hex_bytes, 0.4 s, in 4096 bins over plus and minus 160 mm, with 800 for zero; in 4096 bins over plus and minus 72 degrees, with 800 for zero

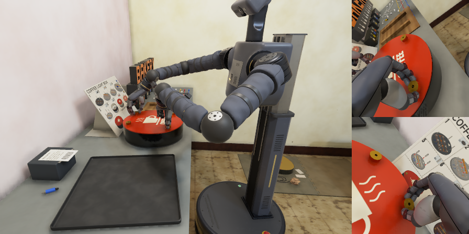R -225 401 1085, -1 100 -1, -94 -1 -35, 19, tips 16 29 124, 23 62 125, 6 64 125, -10 42 57, -22 42 51. L -38 400 899, 0 100 1, 2 1 -100, 19, tips 15 -29 124, 23 -64 125, 6 -62 124, -10 -42 57, -22 -41 51. Base. Camera 504, 0 37 93, 100 0 0

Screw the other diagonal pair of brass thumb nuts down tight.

7E98008097FB7F1CDBF508008008008008008008008008007F58127F180080080080C7F9800800804CC9F39800800800800800800800800800800800800800800800800800800
